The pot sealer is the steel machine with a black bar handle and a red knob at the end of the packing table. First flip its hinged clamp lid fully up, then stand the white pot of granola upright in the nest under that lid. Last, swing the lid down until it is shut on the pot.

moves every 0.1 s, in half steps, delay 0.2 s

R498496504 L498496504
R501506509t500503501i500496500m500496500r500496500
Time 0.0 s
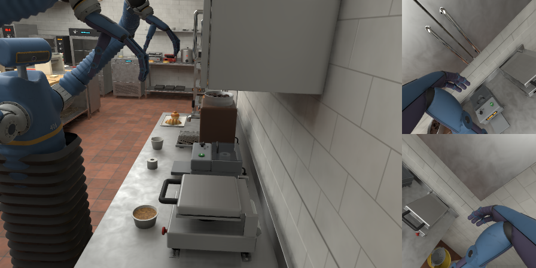C520 R445527436500600500600500496117t515473639i523611642m506611642r489611637e312521406 L455521564500600500400500504116t515527639i523389642m506389642r489389637e389504677

R508520519501500497500t500506502i500493500m500493500r500493500 L497498502
R515542531498500494500t500509502i500490500m500490500r500490500
R525560541499500491500t500510501i500490500m500489500r500489500
R530572550499500491500t500509503i500489500m500489500r500489500
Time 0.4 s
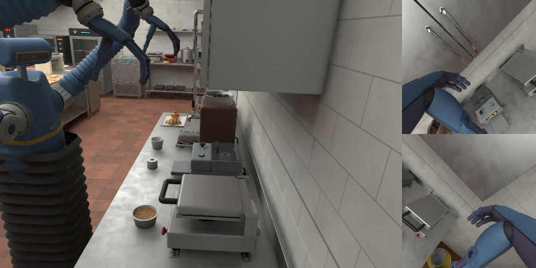C520 R446530439501600500600499496114t515477640i523605642m506606642r489606637e313522405 L455521564500600500400500504116t515527639i523389642m506389642r489389637e389504677

R533580555501500490500t500509501i500489500m500489500r500489500
R532582556501500490500t500512501i500489500m500489500r500489500
R531584554501500490500t500513500i500489500m500489500r500489500
R528584553501500490500t500505499i500489500m500489500r500489500
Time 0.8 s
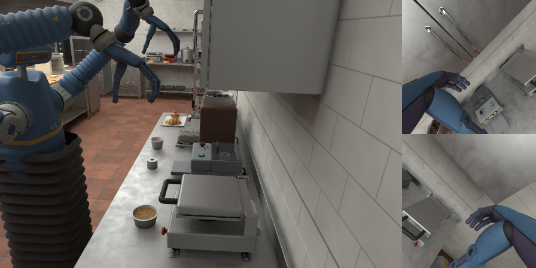C520 R454547449508600500600492496087t515490643i523591642m506592642r490592637e315524404 L456521564500600500400500504116t515527639i523389642m506389642r489389637e389504677

R522586552501500490500t500503500i500489500m500489500r500489500
R519588550500500488500t500503498i500489500m500489500r500489500e526516495
R516590549500500488500t500507499i500490500m500489500r500490500e527518494
R512594547500500488500t500506500i500495500m500495500r500495500
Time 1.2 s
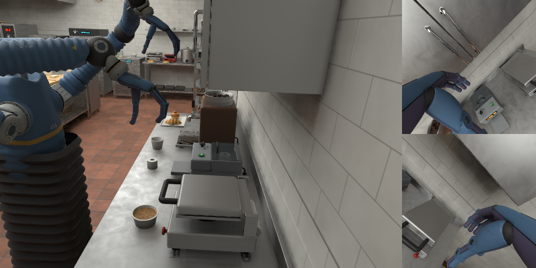C520 R461568461516599499599484496064t515497643i523576642m506576642r490576637e320526404 L456521564500600500400500504116t515527639i523389642m506389642r489389637e389504677

R508594545500500488500t500507501i500497500m500497500r500497500
R504594546501500490500t500509501m500499500
R500596543501500490500t500506501
R497596543500500488500t500508502i500494499m500497499
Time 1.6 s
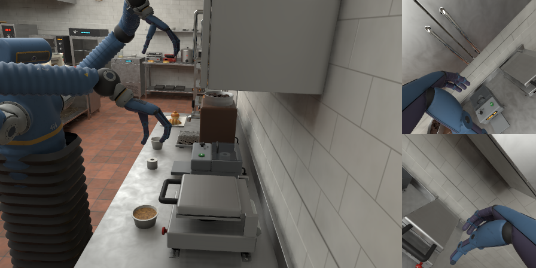C520 R464586469523597499597477496051t515505643i523570642m506570642r490571637e324528403 L456521564500600500400500504116t515527639i523389642m506389642r489389637e389504677

R496598541500500488500t500501500i500499500m500499500e543544489
R498598537500500488500t500503500
R496600531501500487500t500507500i500498499m500499499
R497594524501500487500t500519501i499491497m500495498
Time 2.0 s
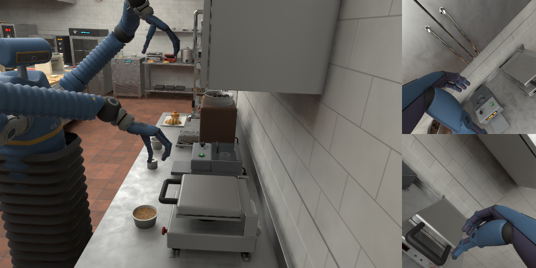C520 R464611478531595498595469496042t515511644i523568642m506568642r490570637e334537402 L455521564500600500400500504116t515527639i523389642m506389642r489389637e389504676

R495590515500500488500t500500499i500501500m500501500
R495572511498498489500t500495499
R494550506500500493500
R496526505501500494500
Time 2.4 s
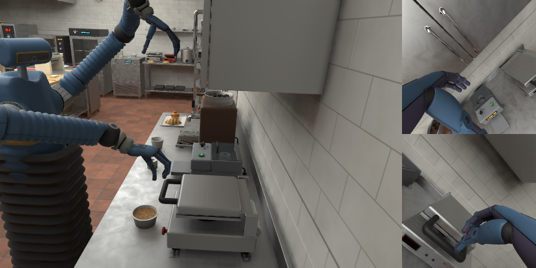C520 R464628481538592498592462496030t515520645i523564641m506566641r490570637e340546399 L456521564500600500400500504116t515527639i523389642m506389642r489389637e389504676

hold
Ri500501500
hold
R498496501
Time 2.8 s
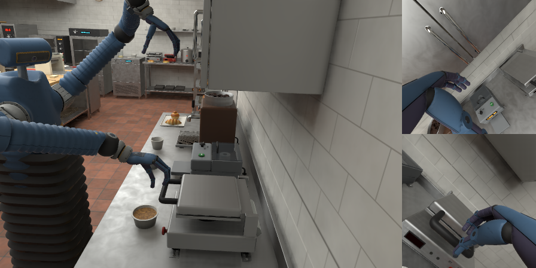C520 R464634482541591499591459496039t515515644i523568642m506569642r490570637e342551398 L455521564500600500400500504116t515527639i523389642m506389642r489389637e389504677

hold
hold
R497494502
hold
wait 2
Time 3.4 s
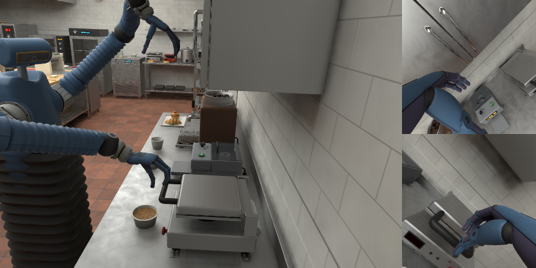C520 R464633482541591499591459496039t515515644i523569642m506569642r490570637e342552398 L456521564500600500400500504116t515527639i523389642m506389642r489389637e389504676

R504508502499500498500
R509522503t500502500i500499500m500499500r500498500
R513532501499500496500t500505500i500496500m500496500r500495500
R514536500498500494500r500495500
R514538500498500494500t500505500i500496500m500496500r500495500
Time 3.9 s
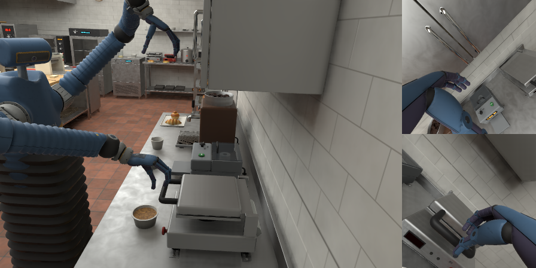C520 R466637482542591498591458496038t515516644i523569642m506568642r490569637e345554398 L455521564500600500400500504116t515527639i523389642m506389642r489389637e389504676

R516536502498500494500t500505500i500496500m500496500r500495500
R513530501499500496500t499505500i500496500m500496500r500495500
R508524502499500496500t499500500i500496500m500496500r500495500
R508516502i500496500m500496500r500498500
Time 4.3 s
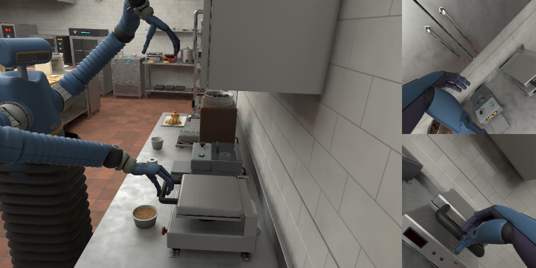C520 R469645481545589498589455497028t515520644i523563642m506563642r490562637e350558399 L456521564500600500400500504116t515527639i523389642m506389642r489389637e389504676

Rt501500500i500496500m500496500r500501500
R504498502t501500500i500496500m500496500r500502500
Ri500496500m500496500
Rt500501500i500496500m500496500
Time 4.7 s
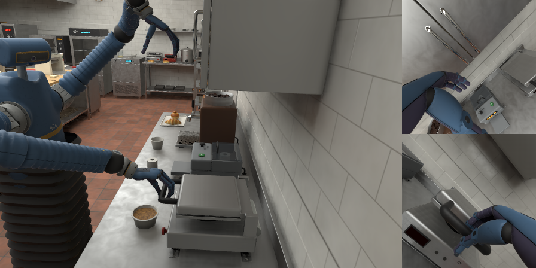C520 R470648481547588498588453497026t514518644i523559642m506558642r490560638e351560399 L455521564500600500400500504116t515527639i523389642m506389642r489389637e389505676

Rt500501500i500496500m500496500
Rt500501500i500495500m500496500
Rt500501500i500495500m500496500
Rt500501500i500495500m500496500
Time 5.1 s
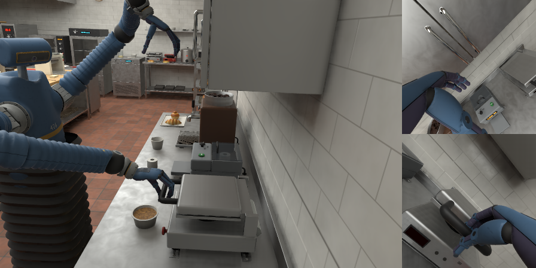C520 R471648481547588498588453497023t515516644i523554642m506553642r490561637e351560399 L456521564500600500400500504116t515527639i523389642m506389642r489389637e389504677

R498492501t500501500i500495500m500495500
R498480501t500501500i500496500m500495500
R501466502t500512501i499496498m500499499r500499499
R502450503t501528500i497490494m500497497r500497499
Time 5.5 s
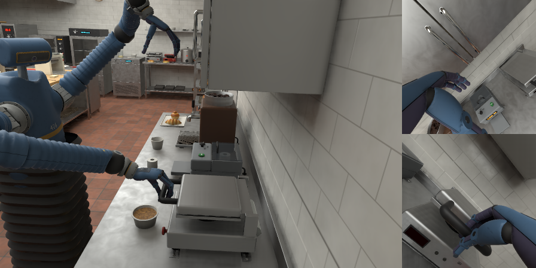C520 R471648481547588498588453497018t515515644i523548642m506548642r490561637e351560399 L456521564500600500400500504116t515527639i523389642m506389642r489389637e389504677

R507436503501500497500t503544497i496484490m500494495r500496498 L496496505
R514412503501500494500i495482490m499489493
R521394503499500491500t503543497i495482490m499490494r500497499 L495498503
R537386502498500487500t503539498i499496498m500499499r500499500 L497514495500502500500
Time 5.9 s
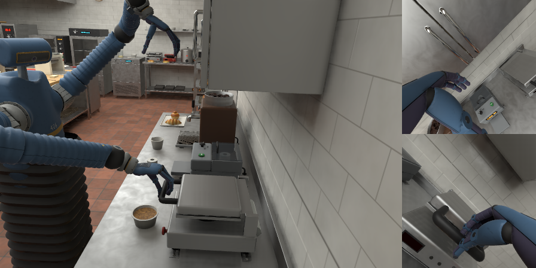C520 R471642481547588498588453497021t514513645i524548642m506549642r490558636e349557399 L456521564500600500400500504116t515527639i523389642m506389642r489389637e389504677

R540400502498500487500t504530496i499487495m500496500 L501536483500506500500
R542402499500500486500t501497499i503508504m501506504r500503502 L500560467500510500500
R545404499499500484500t501499499i501504503m500502504r500499502 L492574455499512498500
R549408499499500484500t501501499r500498502 L488584448499514498500e532526484
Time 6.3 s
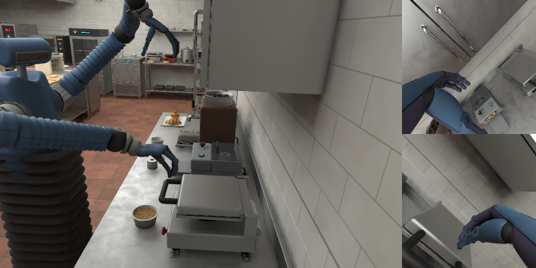C520 R478620482554584498584446497000t514533645i522542639m506543638r490556635e346550400 L455525562500600500400500506116t515527639i523389642m506389642r489389637e390506676

R554408503499500484500t501504499m500500501r500496500 L488588448499516498500e533528481
R560414501499500484500t501505499i500499500r500495500 L490592449499516498500e538534478
R569422500499500484500t500505499r500495500 L491594451498516501500e542538473
R577428500500500486500t500504500i500497499m500498499r500494500 L493592449498516501500e541538468
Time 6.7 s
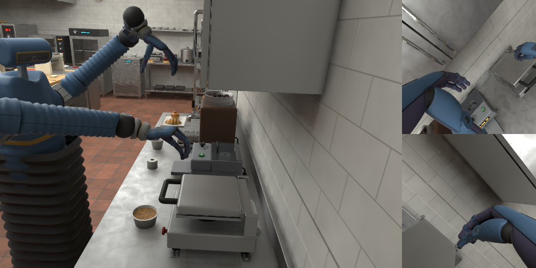C520 R491599481564577497577436497000t515533644i523546642m506545642r490554638e349543405 L454545550501600500401501517116t515527639i523389642m506389642r489388637e398513673

R579432501500500486500t500504500m500498499r500494500 L492592448499516498500e540538466
R581440499499500484500 L491594446499516498500e540540462
R583442498499500484500 L491592446499514498500e540540459
R587450498499500484500 L489592447499514498500e540544459
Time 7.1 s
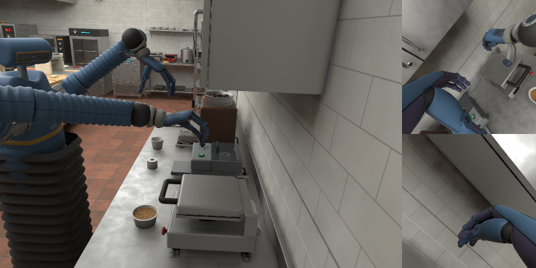C520 R506586480570571497571430497000t515535644i523546642m506545642r490548638e355540409 L453563539501600500404501527116t515527639i523389642m506389642r489388637e404518668

R593452499499500484500 L489592447497516499500e539544458
R594464501498500487500 L492594448497516499500
R594470501498500487500 L492592448499516498500
R584478500500500488500 L492592448500516500500
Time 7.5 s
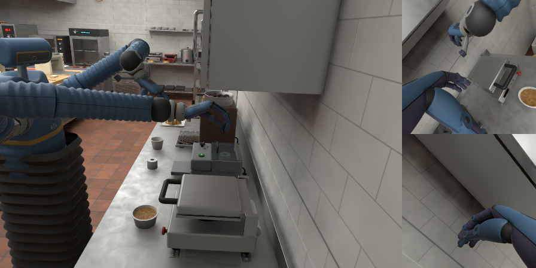C520 R526575479577563497563423498000t515535644i523546642m506545642r490546638e367540416 L452584527502600499407502538116t515527639i523389642m506389642r489388637e411526661

R570484497 L491592446500516500500
R550486500 L491592446499514498500
R533488502 L489590447497514499500e529554445
R516492502 L489590447497516499500
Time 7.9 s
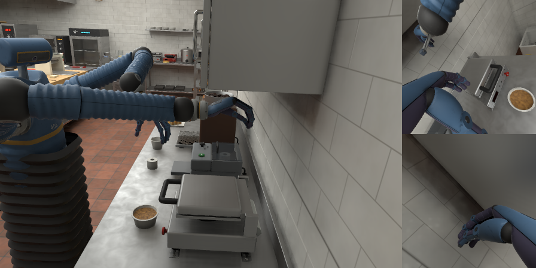C520 R547571478581558497558419498000t515535644i523546642m506545642r490546638e381542426 L451607514502600499413502550116t515527639i523389642m506389642r489388637e420539648

L490592449499516498500
L492592448499516498500
L493594449499514498500
L493598457499512498500
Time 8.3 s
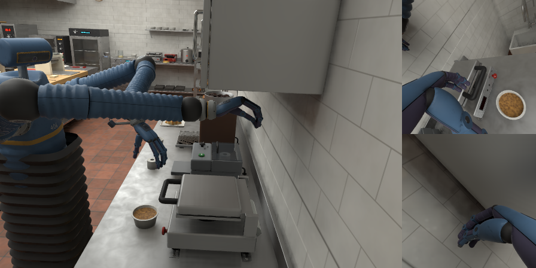C520 R550570478581558497558418498000t515535644i523546642m506545642r490546638e382543428 L449625503502600499419502558116t515527639i523389642m506389642r489388637e424547640

L493598464497510499500
R496496505 L495596477497508499500
L500592488r498495499
L503574498r497494499
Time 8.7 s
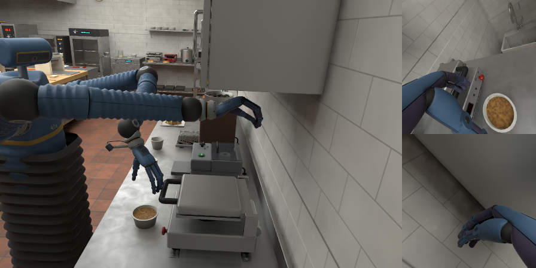C520 R550570478582558497558418498000t515535644i523546642m506545642r490546638e382543428 L448646493502600498425503566116t515527639i523389642m506389642r491392638e428560630

L503548501r497495499e505534482
L502522503
R495492503 L497502502500500500500r500501500
L495494503
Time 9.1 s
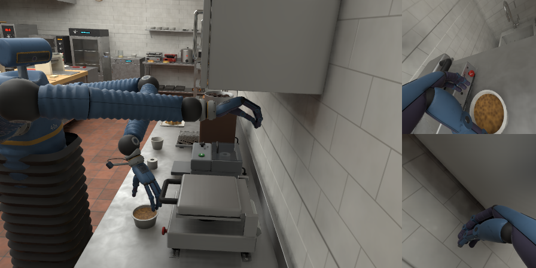C520 R550570479581558497558418498000t515535644i523546642m506545642r490546638e383543428 L448662491503600497426504567116t515527639i523389642m506389642r489387637e430571627

hold
hold
hold
L499496503
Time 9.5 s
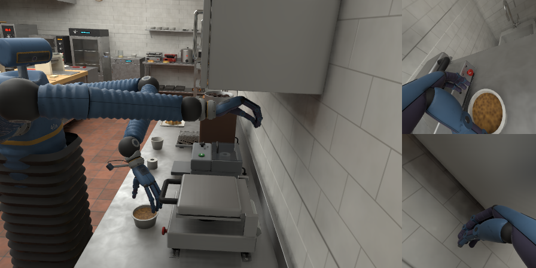C520 R550570479582558497558418498000t515535644i523546642m506545642r490546638e382543428 L448663491503600498426504567116t515527639i523389642m506389642r489388637e430571627

R499496506 L498494504
L498492504
hold
hold
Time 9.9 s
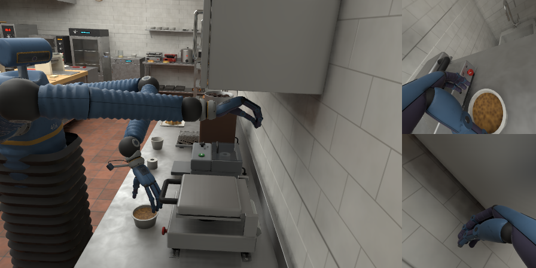C520 R550570479582558497558418498000t515535644i523546642m506545642r490546638e383543428 L448663491503600498426504567116t515527639i523389642m506389642r489388637e430571627

hold
R481504503499500503500t500502500i499499499m500500499r500501500 L494496520
R462516504500500507500t500494501i501507501m500509501r500510501 L490496540
R440526503500500514500t500482501i501517501m500515501r500520500 L487496564
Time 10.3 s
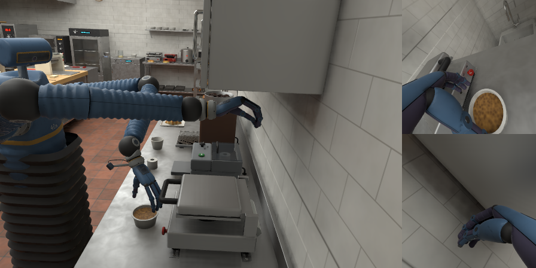C520 R550570479581558497558419498000t515535644i523546642m506545642r490546638e383543428 L448663492503600498426504567116t515527639i523389642m506389642r489388637e430570627

R423536503500500519500t500477500i500522500m500519500r500524500 L483496580
R412540505500500522500i499518499m500515499r500516499 L481496591
R410546504501500523500i499510499m500512499 L480498594
R410548504501500523500t500497500r500502500 L484498589
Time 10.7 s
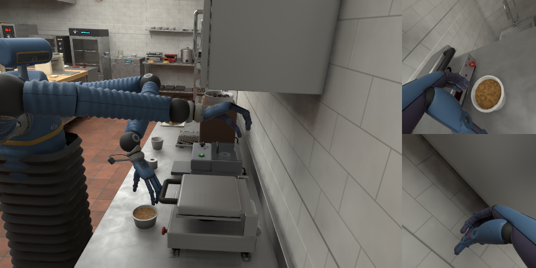C520 R536578479575566497566425498032t515517644i524564643m506562642r490568638e375539423 L446663505503600497426504567116t515527639i523389642m506389642r489388637e430569638

R410548504501500523500 L487498578e491492563
R410548504501500523500 L488498558
R410548504501500523500 L490496540
R410550504501500523500e462476494 L494498520
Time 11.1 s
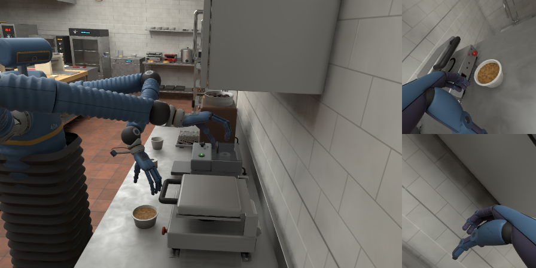C520 R517590480563577497577437497044t515512644i523571642m506571642r490572638e364534418 L443663523503600497426504567116t515527639i523389642m506389642r489388637e429568656

R411550506501500523500e465476494
R411550506501500523500
R412548508500500522500
R410552509500500522500
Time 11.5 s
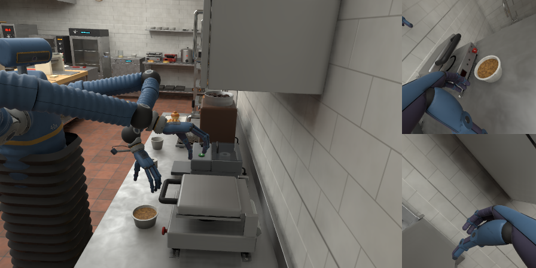C520 R497602480550587498586450497044t515512644i523571642m506571642r490572638e355530414 L442663527503600497426504567116t515527639i523389642m506389642r489388637e428567660

R412552508500500522500
R416556507500500522500
R423562507500500519500
R439570506500502514500 L499496503
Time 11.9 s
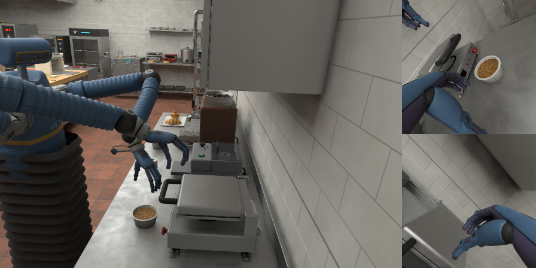C520 R476616481535594498594465497044t515512644i523571642m506571642r490572638e345528410 L442663526503600498426504567116t515527639i523389642m506389642r489388637e428567660

R460572505499500510500
R481558503
R491538501499500503500
R495518503
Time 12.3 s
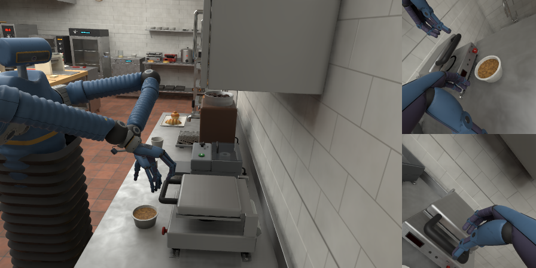C520 R466631482528596498596472497044t515512644i523571642m506571642r490572638e346534408 L442663526503600498426504567116t515527639i523389642m506389642r489388637e428567660

hold
hold
hold
R501512502501500497500
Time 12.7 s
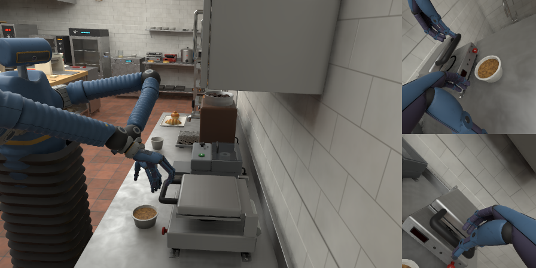C520 R466633482527596498596473496044t515512644i523571642m506571642r490572638e347535407 L442663527503600498426504567116t515527639i523389642m506389642r489388637e428567660

R504530499501500494500t500502500i500499500m500499500r500498500
R506542498502500492500t500505500i500495500m500496500r500495500
R507544500501500490500r500495500
R506544501500500493500t500505500i500495500m500496500r500495500 L497496502
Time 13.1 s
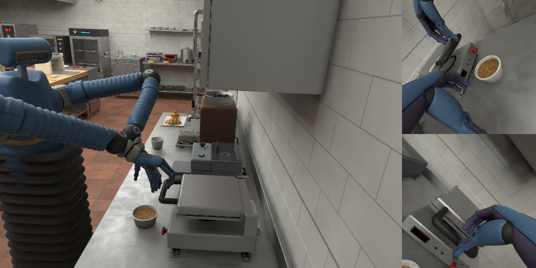C520 R467638482530596499595470496043t515513644i523570642m506571642r490571638e348538406 L442663527503600498426504567116t515527639i523389642m506389642r489388637e428567660

R504544502499500496500t500505500i500495500m500496500r500495500
R502536503t500505500m500496500r500495500
R499528503t500501500i500495500m500496500r500495500
R498514501t500499500i500495500m500496500r500495500
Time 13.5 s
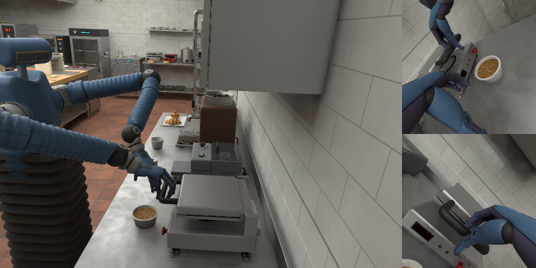C520 R469648482534594499594466496030t515519644i523563642m506565642r490564638e352547404 L442663526503600498426504567116t515527639i523389642m506389642r489388637e428567660

R497504502t500498500i500495500m500496500r500495500
Ri500495500m500496500r500495500
Ri500495500m500496500r500495500
Ri500495500m500496500r500495500
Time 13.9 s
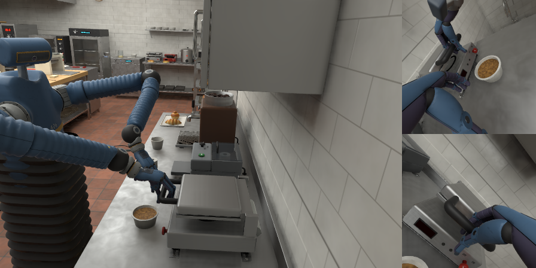C520 R469652482534594499594466496025t515519644i523557642m506560642r490558638e354550404 L442663527503600498426504567116t515527639i523389642m506389642r489388637e428567661

Ri500495500m500496500r500495500
Ri500495500m500496500r500495500
Ri500495500m500496500r500494500
Ri500498500m500496500
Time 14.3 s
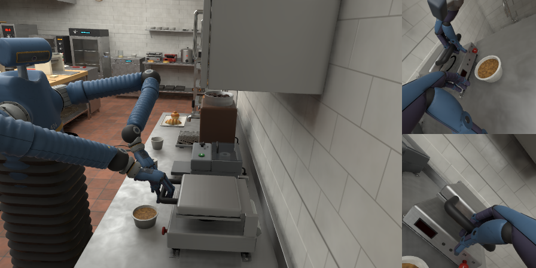C520 R469651482534594499594466496019t515519644i523551642m506555642r490551638e354550404 L442663527503600498426504567116t515527639i523389642m506389642r489388637e428567661

Ri499500500m500496500
Rm500495500
Rm500495500
Rm500495500
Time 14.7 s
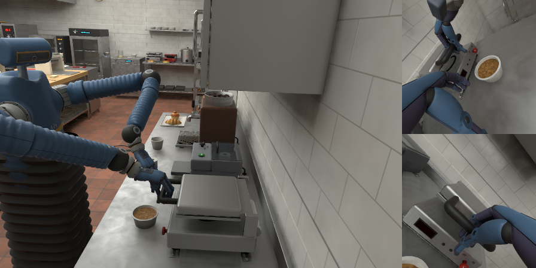C520 R469651482534594499594466496016t515519644i523550643m506550642r490546638e354550404 L442663527503600498426504567116t515527639i523389642m506389642r489388637e428567661

Rt500509501i499494498m500500499r500498500
Rt501522500i498488495m500498498
R496494501t502535497i497483491m500495496
Rt502532495i496483491m499494496
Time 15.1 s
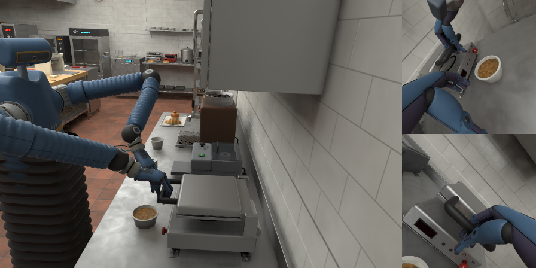C520 R469651482534594499594466496009t515524645i522549642m506546641r490546638e354550404 L442663527503600498426504567116t515527639i523389642m506389642r489388637e428567661

Rt502531494i495480491m499492497r501493496
hold
Ri497479491
R497484502m500494497r500496498
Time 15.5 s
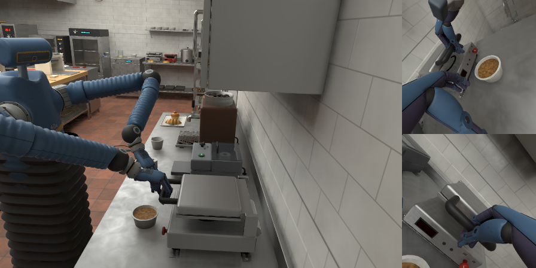C520 R469652482534594499594466496000t515535645i522546641m505543639r490544637e354550404 L442663527503600498426504567116t515527639i523389642m506389642r489388637e428567661

R498472504
R498460504t500528494i494480490r500497499
R499450503t501531493r500498499
R499440503
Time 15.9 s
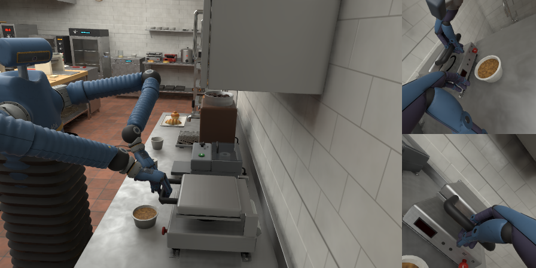C520 R469651481533594499594467496000t516534646i524546642m505539638r490543636e354550404 L442663526503600498426504567116t515527639i523389642m506389642r489388637e428567661

R501448502
R503456501
R503456501e492480505
R501462502
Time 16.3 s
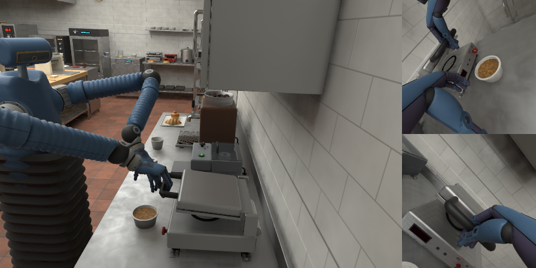C520 R469644481533594499594467496000t515535645i521547641m505539638r490544637e352546404 L442663527503600497426504567116t515527639i523389642m506389642r489388637e428567661

R501472502
hold
R498484501
hold
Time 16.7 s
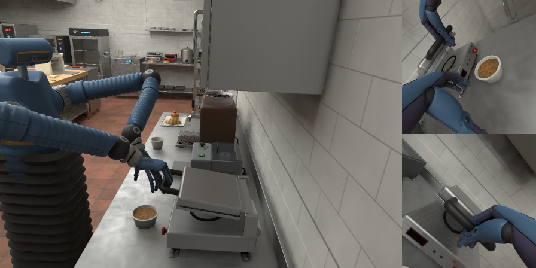C520 R470640481533594499594467497000t516535645i521547641m505539638r490544637e351542405 L442663527503600498426504567116t515527639i523389642m506389642r489388637e428567660

R501474502501500494500
R506456501501500490500
R514432500500500486500
R524408501500502481500
R535392499500502478500
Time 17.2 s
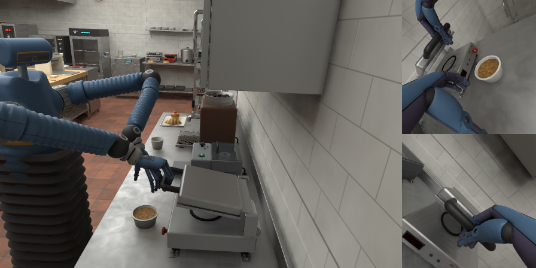C520 R472635481537593499593463497000t516535645i521546641m505539638r490543636e349542405 L442663527503600498426504567116t515527639i523389642m506389642r489388637e428567661

R545388499500500478500
R552388499500500478500
R559390499500500478500
R564388499500500478500
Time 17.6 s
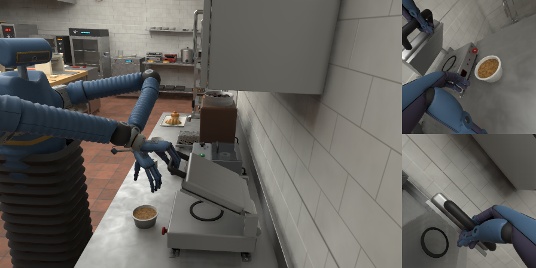C520 R480617481548588498588452497000t515536645i521546641m505539639r490542636e347540405 L442663527503600498426504567116t515527639i523389642m506389642r489388637e428567661

R568394498500500478500
R574402499499500477500 L498496494
R578408499499500477500 L502496477
R583416498500500478500 L505496453
